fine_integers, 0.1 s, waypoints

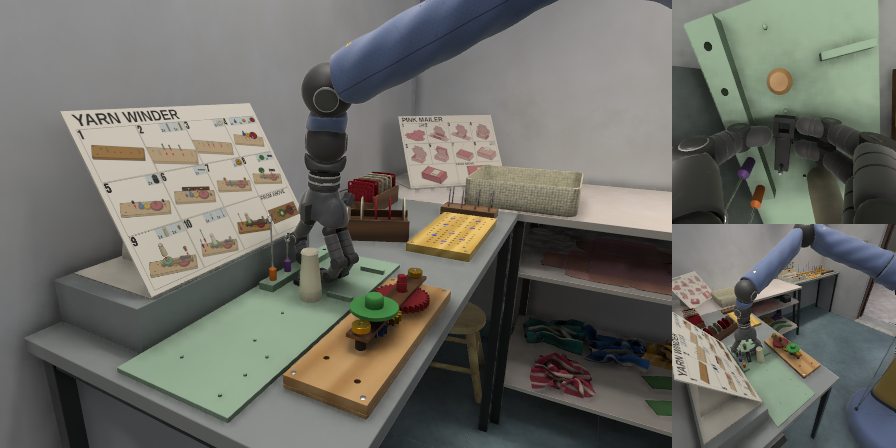R 677 -761 18, 8 -3 -100, -92 39 -9, 26, tips 0 -25 159, 15 23 160, -15 24 160. Base. Camera 320 -13 373, 38 -88 -29, -92 -39 0
67747,-76128,1819,-17034,25760,-1168,2628,0,-2516,15850,1517,2340,16011,-1517,2383,16010,0,0,0

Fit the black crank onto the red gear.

67691,-76129,1924,-16960,25740,-1086,1808,0,-2116,15850,1517,1840,16011,-1517,1883,16010,-30,-40,-1
